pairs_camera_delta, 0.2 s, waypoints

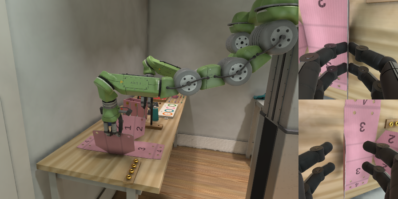R -15 36 1081, -8 98 -17, -13 -18 -97, 45, tips 18 -31 146, 18 30 147, -18 30 147, -18 -30 146. L -154 152 860, 5 86 51, -23 51 -83, 0, tips 19 5 145, 18 -6 146, -18 -6 145, -18 5 145. Base. Camera 487, 2 -97 -25

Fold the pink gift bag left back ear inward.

R: position x=+0 y=+0 z=+0 grip=+1 index index_x=+0 index_y=+0 index_z=+0 middle middle_x=+0 middle_y=+0 middle_z=+0 ring ring_x=+0 ring_y=+0 ring_z=+0 | L: position x=+19 y=-5 z=+9 rotation rx=-2.3 ry=-0.7 rz=+0.6 thumb thumb_x=+0 thumb_y=-29 thumb_z=-20 index index_x=+0 index_y=+41 index_z=-32 middle middle_x=+0 middle_y=+39 middle_z=-31 ring ring_x=+0 ring_y=-39 ring_z=-31 | base forward=+0 left=+0 turn_left=+0.0
